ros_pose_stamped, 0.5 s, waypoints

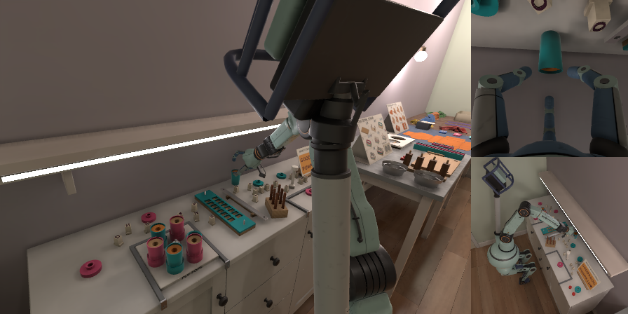R 620 -188 97, 74 8 -67, 23 90 37, 65, tips 0 -41 146, 35 20 146, -35 20 147. Base. Camera -148 510 573, 70 -61 -38, -64 -76 5
pose: {position: {x: 0.6198, y: -0.1877, z: 0.0967}, orientation: {x: 0.186, y: 0.894, z: 0.127, w: 0.387}}
gripper: {position: 0.0654}
thumb: {thumb_x: 0.0000, thumb_y: -0.0407, thumb_z: 0.1465}
index: {index_x: 0.0351, index_y: 0.0204, index_z: 0.1463}
middle: {middle_x: -0.0355, middle_y: 0.0201, middle_z: 0.1466}
base: {forward: 0.0000, left: 0.0000, turn_left: 0.000}

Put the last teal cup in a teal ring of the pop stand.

pose: {position: {x: 0.6392, y: -0.1827, z: 0.0764}, orientation: {x: 0.187, y: 0.894, z: 0.127, w: 0.387}}
gripper: {position: 0.0656}
thumb: {thumb_x: 0.0000, thumb_y: -0.0409, thumb_z: 0.1464}
index: {index_x: 0.0351, index_y: 0.0205, index_z: 0.1463}
middle: {middle_x: -0.0359, middle_y: 0.0203, middle_z: 0.1464}
base: {forward: 0.0001, left: 0.0003, turn_left: 0.000}
